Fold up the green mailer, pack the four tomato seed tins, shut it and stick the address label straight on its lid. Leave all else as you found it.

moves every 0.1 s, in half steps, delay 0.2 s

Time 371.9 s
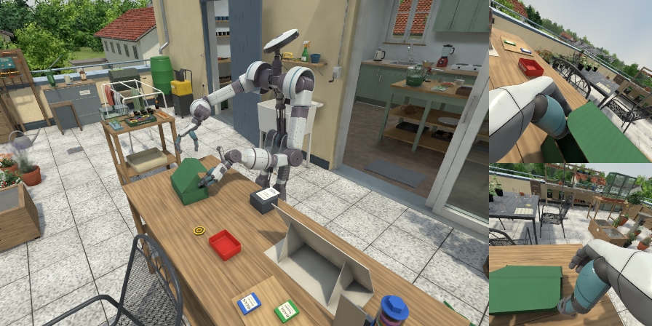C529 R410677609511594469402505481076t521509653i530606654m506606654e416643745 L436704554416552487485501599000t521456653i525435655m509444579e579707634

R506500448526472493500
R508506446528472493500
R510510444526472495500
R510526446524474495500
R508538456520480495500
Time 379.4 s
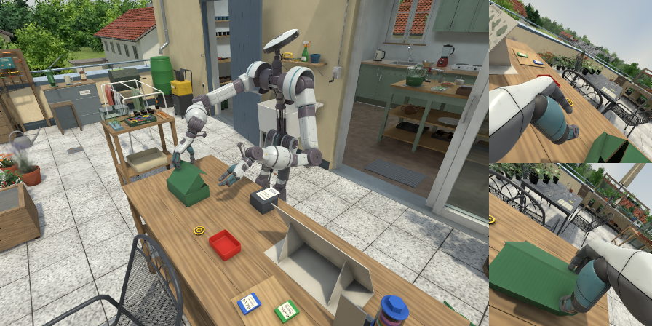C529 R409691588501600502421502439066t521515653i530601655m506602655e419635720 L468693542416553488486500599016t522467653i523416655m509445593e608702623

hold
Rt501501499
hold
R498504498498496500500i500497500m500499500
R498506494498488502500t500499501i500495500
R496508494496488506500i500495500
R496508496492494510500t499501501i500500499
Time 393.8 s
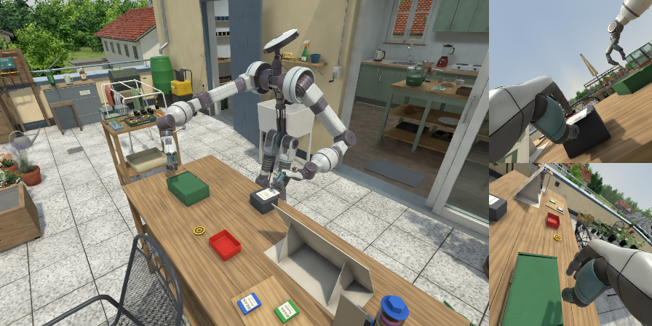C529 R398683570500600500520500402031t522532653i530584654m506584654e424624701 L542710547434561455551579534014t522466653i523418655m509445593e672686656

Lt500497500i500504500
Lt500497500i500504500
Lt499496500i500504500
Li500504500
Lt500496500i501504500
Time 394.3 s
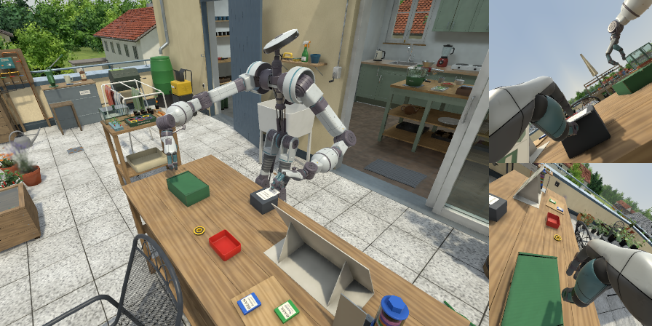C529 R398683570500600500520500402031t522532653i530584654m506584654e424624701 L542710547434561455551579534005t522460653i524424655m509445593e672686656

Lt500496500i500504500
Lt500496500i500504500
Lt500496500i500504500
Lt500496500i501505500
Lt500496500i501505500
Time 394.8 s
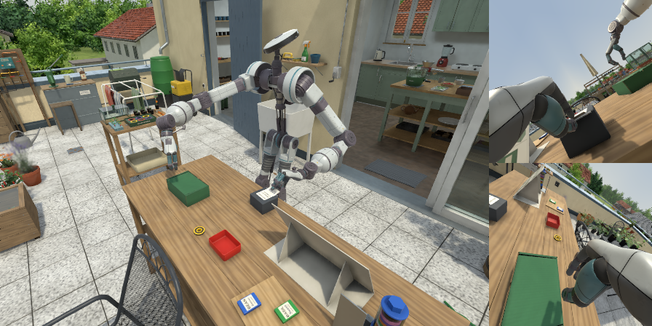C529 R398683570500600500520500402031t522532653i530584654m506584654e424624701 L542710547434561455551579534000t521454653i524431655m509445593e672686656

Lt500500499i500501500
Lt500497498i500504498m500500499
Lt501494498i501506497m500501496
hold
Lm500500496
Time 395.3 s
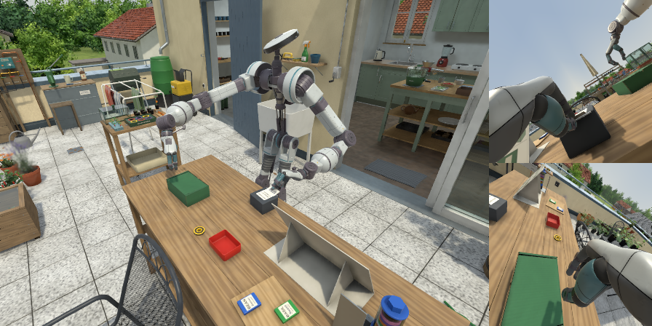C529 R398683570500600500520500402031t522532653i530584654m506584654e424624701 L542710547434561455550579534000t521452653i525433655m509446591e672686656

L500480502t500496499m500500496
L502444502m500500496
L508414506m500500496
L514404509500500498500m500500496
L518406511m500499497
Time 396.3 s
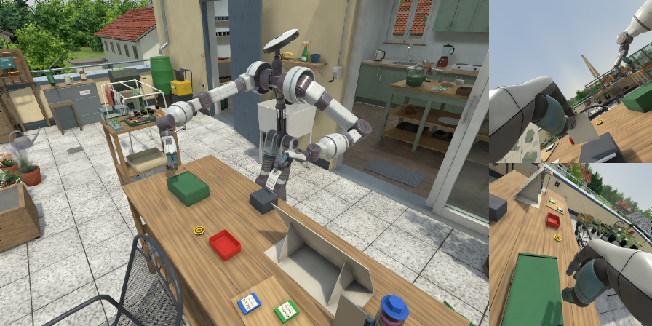C529 R398682570500600500520500402031t522532653i530584654m506584654e424624701 L543680550435561455550579535000t521451653i525434654m509445581e689664644

L390504514502494502500e433534431
L393502518502496502500e427538437
L395502520502496502500e420542443
L393500518502496502500e410546449
L391502518502496502500e402550458
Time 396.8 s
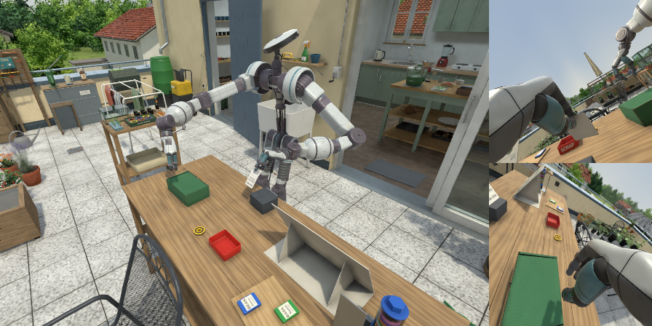C529 R398683570500600500520500402031t522532653i530584654m506584654e424624701 L513681555436561453547579540000t521451653i525434654m509445581e669673623

L391504518502496502500e397554468
L391504518502496502500e391556478
L391502518502496502500e387556484
L391498518502496502500e384554493
L391504518504494502500e382550501
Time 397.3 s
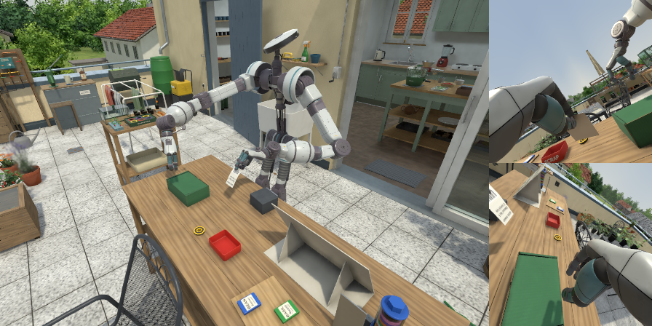C529 R397682569499600500520500402031t522532653i530584654m506584654e424624701 L484682559437561452543579543000t521451653i525434654m509445581e642687615

L391500518e380546507
L391500518502496502500e380540513
L393506520502496502500e381536519
L391500518502494504500e379530521
L391500518502494504500
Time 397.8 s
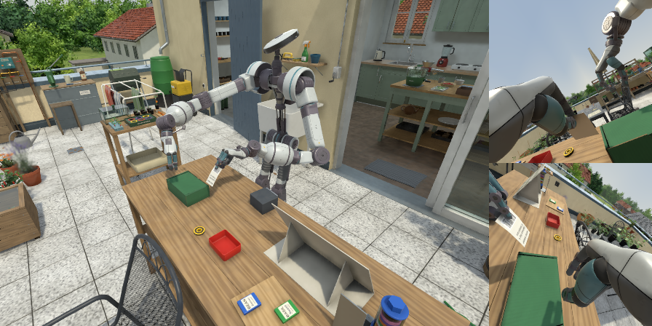C529 R398683570500600500520500402031t522532653i530584654m506584654e424624701 L459683563439562451541578547000t521451653i525434654m509445581e618696616

L393504518502496502500
L393502518502496502500
L393500518502494502500e385504528
L393502518502494502500
L393504518502494502500e394484512
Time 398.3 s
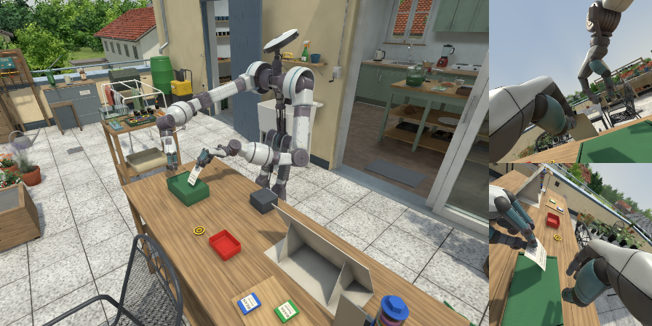C529 R398683570500600500520500402031t522532653i530584654m506584654e424624701 L428683567440561449536578551000t521451653i525434654m509445581e580702624

L417516515e426480497
L458538506e470490499
L498552504500500502500e507510514
L521544513498500506500e525520523
L527534519494500508500e533522527
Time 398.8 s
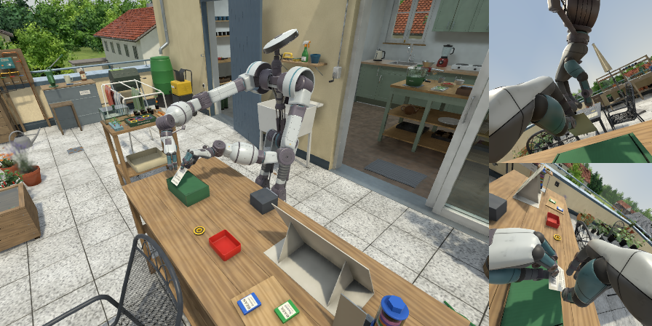C529 R397683570500600500520500402031t522532653i530584654m506584654e424624701 L411689570441561448534578553000t521451653i525434654m509445581e564699626

L525534523492500508500e533522531
L523540521494500506500e529520531
L519544517494500506500
L514538509494500506500e520510511
L510536510494502508500t502496499i500503499e518502499
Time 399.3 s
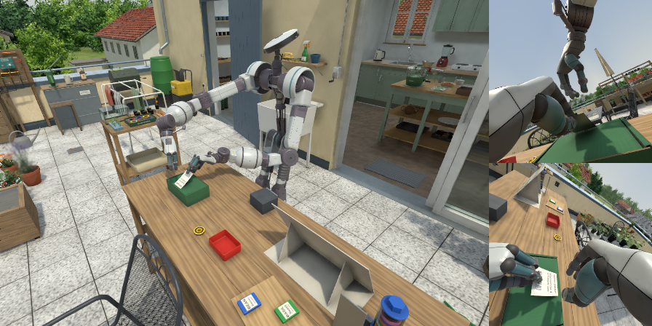C529 R398683570500600500520500402031t522532653i530584654m506584654e424624701 L417699575437554444529583548000t521451653i525434654m509445581e573706634

L508526506494500506500e512500496
L502514502e504500500
L500506502500500500500
hold
hold
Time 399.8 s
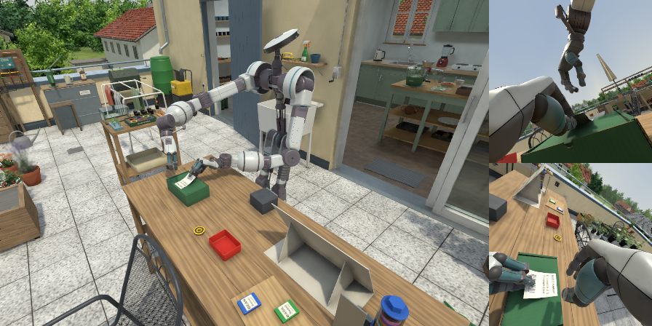C529 R398683570500600500520500402031t522532653i530584654m506584654e424624701 L419704576435550442525586545000t522450653i525434654m509445581e575706634

R504530506502496500500e502506500
R508564512506492502500 L500500500
R511582516508492502500
R509578514506492502500
R506574510504494500500
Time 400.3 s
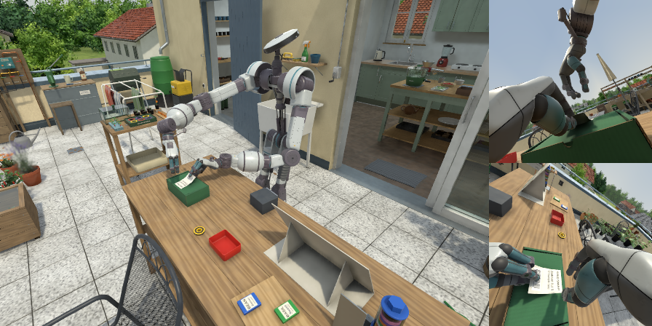C529 R399691572499600503523503403031t522532653i530584654m506584654e425626701 L419705576435550443525585546000t522450653i525434654m509445581e575706634

R506576506504496500500
R504560504
R500538500
R500520500
R500522502
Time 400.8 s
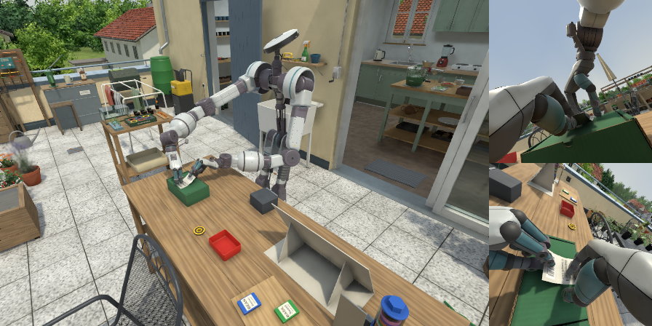C529 R400709574499600506527506404031t522532653i530583654m506583654e429635698 L419704576435550443525585546000t522450653i525434654m509445581e575706634

R498522502
R498522502i500503501m500502501
hold
Ri499505502m500504502
Lt501497499
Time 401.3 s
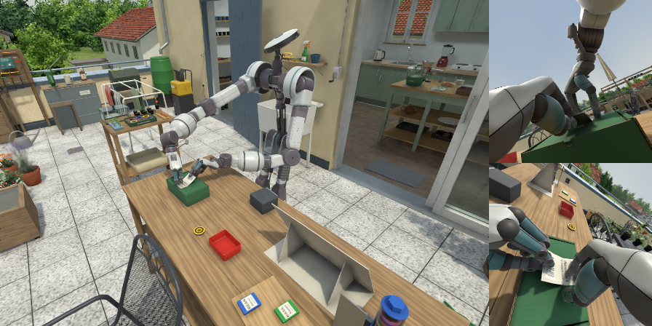C529 R400709573499600504527504404029t522532653i530581653m506582653e430636698 L419705577435550443525585546000t522451653i525434654m509445581e575706634

Ri499506502 L496494496t500499500i500501500
Ri500507502m500505502 L496492496t500501500i500499500
L498492496
Ri500508502 L498494496t500501500i500499500
Rm500505502 L498492498t500501500i500498500
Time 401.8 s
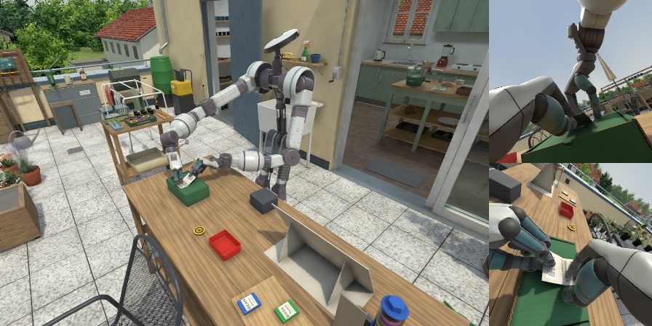C529 R400709573499600504527504404029t522532653i530581654m506582654e430636698 L419704577435550443525585546000t522452653i525433654m509445581e575706634

Ri500509502 L498492498t500503500i499496500
Rm500505503 L498492498t500506499i499493500m500501503
Rm500506503 Lt500507499i499493500m500500503
Ri500510503 L498494500t500505499m500503506
L500496504t500503500m500503505
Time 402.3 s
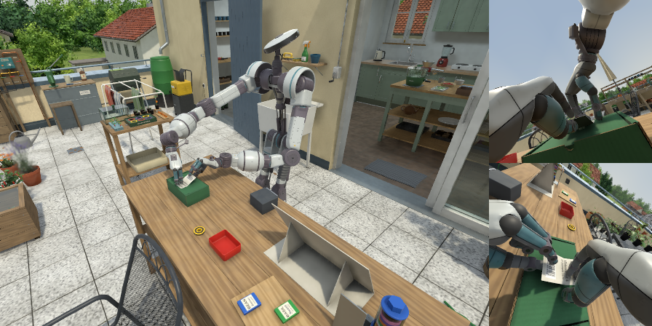C529 R400709573499600504527504404030t522532653i530582654m506583654e430636698 L419703576435550443525585546004t521460653i524426654m509445583e575706634

Ri500511502 L504496506m500502505
Rm500506502 L506498506t500499500m500500503
L506498506t501497499
Ri500512502 L506498508t500496499m500499502
Rm499506502 L506496508t500495499
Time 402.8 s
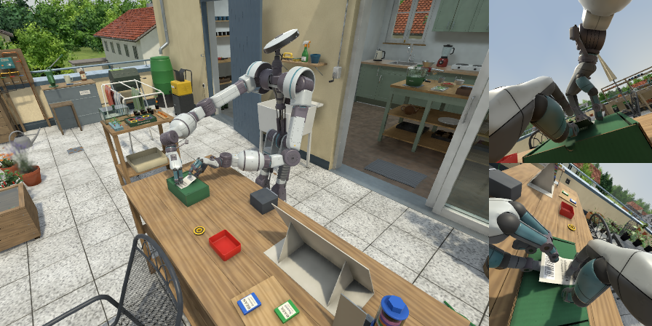C529 R400709574499600504527504404030t522532653i530582654m506583654e430636698 L420703577435550443525586545008t522465654i524424654m509448590e576706634

L504496506t500495499m500499502
Ri500513502 Lt500495499m499499501
Lm499498501
Ri499513502 Lt500496499m500499501
L504500504t499496499
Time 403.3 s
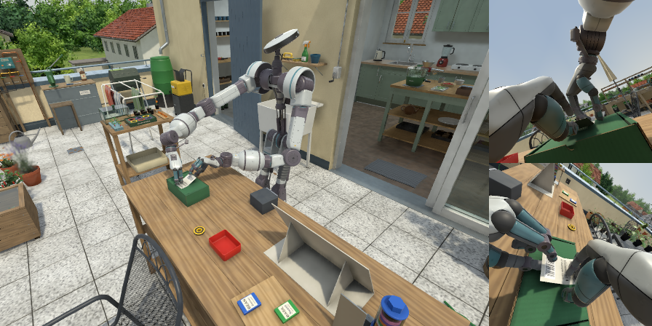C529 R400709574499600504527504404031t522532653i530582655m506584654e430636698 L420702578435550443525586545005t522461653i524424654m508446592e576706635

Ri499513502 L506500506
L506500506
Ri500513502 Lt500501500
hold
Rm500503502
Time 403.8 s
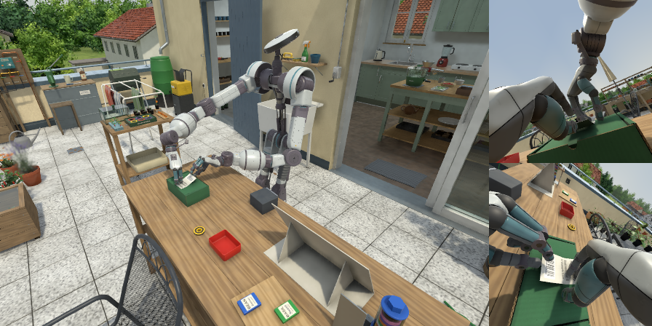C529 R400709574499600504527504404032t522532653i529584655m505586655e430636698 L422702579435550443525586545002t521458653i524424654m509446593e578707635

Lt500501501
Rm500503502
Rm500503502
Ri500512501m500502502 L496508494
hold
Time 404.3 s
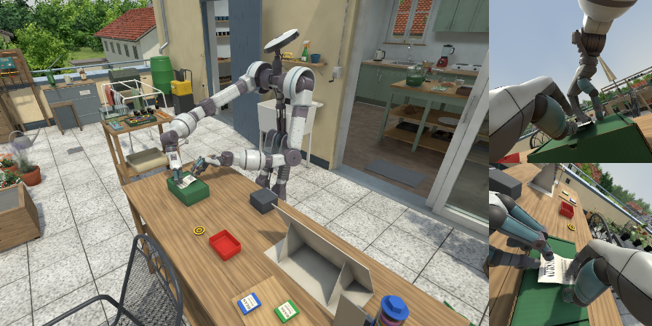C529 R400709574499600504527504404032t522532653i530584655m506585655e430636698 L422702579435550443525585545004t521460654i524424654m509446593e578707635

L496506494
hold
Ri500509502
Ri500508502
Ri500507502 L522498493
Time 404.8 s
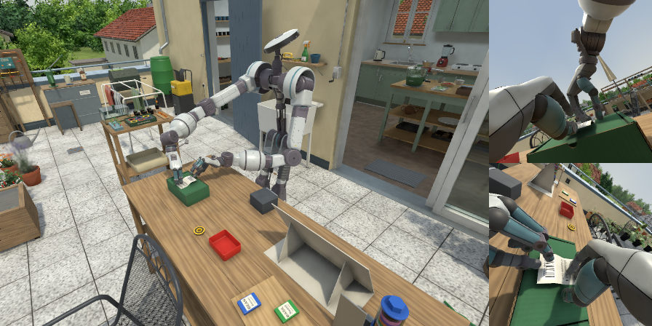C529 R400709574498600504527504404033t522532653i530587655m506584655e430636698 L421703578435550443525585545004t521460654i524424654m509446593e577707635

L554490488
Ri501506501 L561488472502506494500
Rm500503501 L540490454502516488500e561474430
Ri501505501 L514494449503524482500
Ri501504501 L498502456503530478500
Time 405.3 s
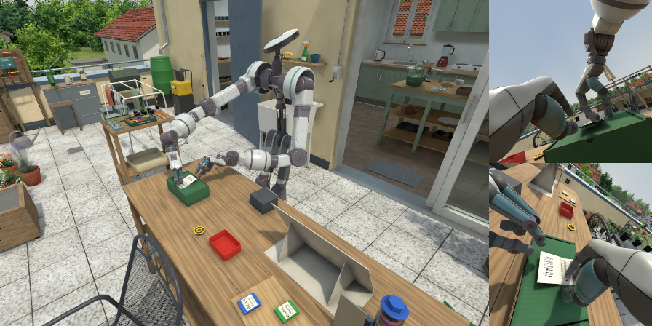C529 R400708574499600504527504404033t522532653i530587655m506584655e430636698 L432700574434552446531584544004t521460654i524424654m509446593e589705628

Ri500504501 L491502464505532478500
L491504466505532476500
Ri500504501 L491504466505532476500
Ri500503501m500502501 L491504462505532476500
L489506462505532476500
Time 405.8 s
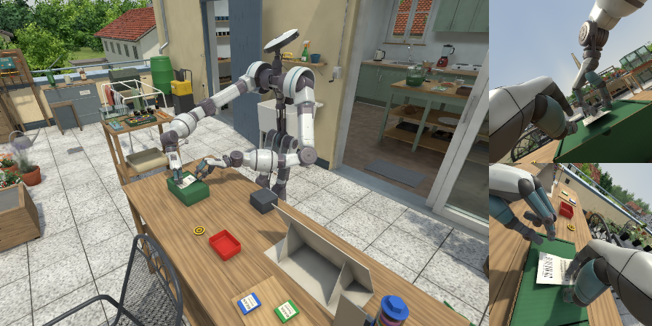C529 R400709573499600504527504404033t522532653i530586655m506584655e430636698 L430700566434567466557574535004t521460654i524424654m509446593e596686599

Ri500503501 L489506462507532476500
Ri500502501m500503501 L491506464507528476500e480370409
Rm500503501 L493504468505526478500e475378425
Rm500503500 L491506472505524480500e467380435
Ri500502500e502498496 L491514472503522482500e460382446
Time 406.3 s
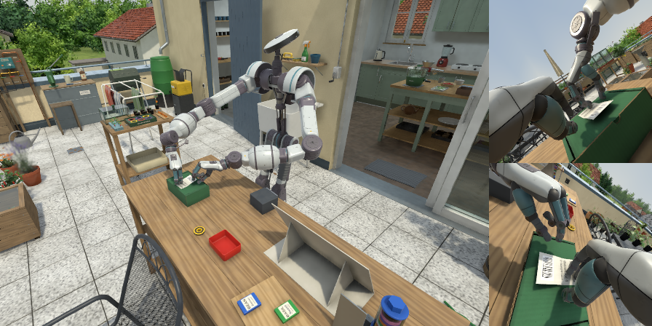C529 R400709573499600504527504404032t522532653i530585655m506584655e430636698 L428701559442580484577560520004t521460654i524424654m509446593e592656576

L491526474503522484500e448384456
L493530476503516486500e451406470
Ri500502501 L497528482504508492500
Rm500501501 L500530492t500501500
Ri500501501 L498532498t499504500
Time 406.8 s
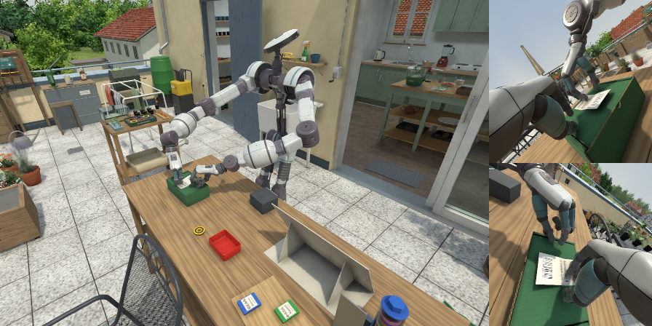C529 R400709573499600504527504404033t522532653i530585654m506585654e430635698 L427705555450586495586551509001t522457653i524424654m509446593e583633566

L494532498t499508501
Rm500499501 Lt499511502
Ri501500500m500499500 Lt498514504
Lt498517505
Lt498519505
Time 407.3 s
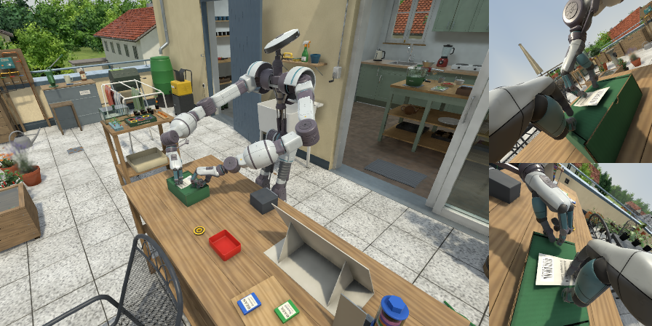C529 R401709573499600504526504404032t522532653i529585655m506585655e430635698 L428707555450586496586550509000t523450650i524424654m509446593e582633566

Ri501500501 Lt498521505
R496516502 Lt498523505
R496508504 Lt497525506
R506508510506504502500i501499500 Lt497527506
R521512519504510502500i501498500 Lt497528506
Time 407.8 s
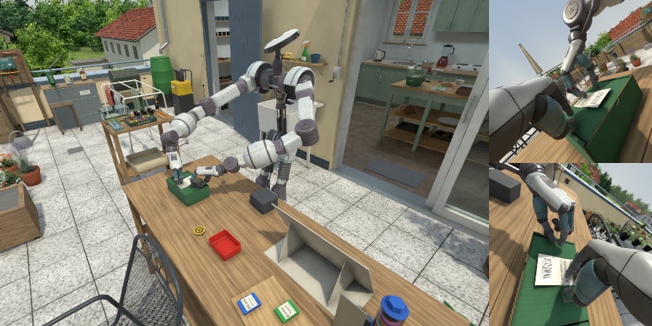C529 R400709574499600504526504404033t522532653i530585655m506584655e430635698 L427706555450586496586550509000t522451650i524424654m509446593e582633566

R529512525502514500500i501498500 Lt497529505
R531512529502516500500 Lt497529504
R533512527504516500500 Lt497530504
R533512525504514500500 Lt497531503
R533514525502514498500 Lt497531503
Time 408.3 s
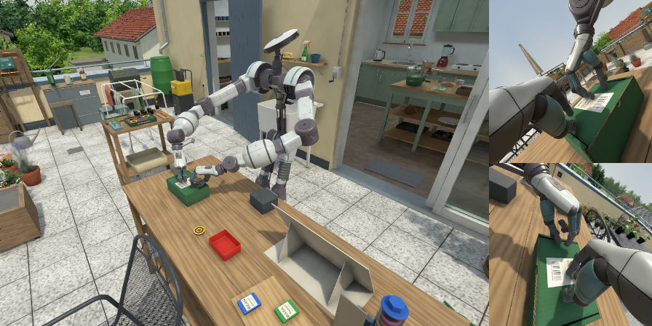C529 R407709580499600505516505401031t522532653i531583655m506584655e424637709 L426705555450586496586551509000t522455652i524424654m509446593e582633566

R533514525502516498500i499501500 Lt497532503
R535516513502516498500 Lt497532503
R536514497502516500500 Lt496533503
R533514479504514500500
R527514465504512500500 Lt497533503
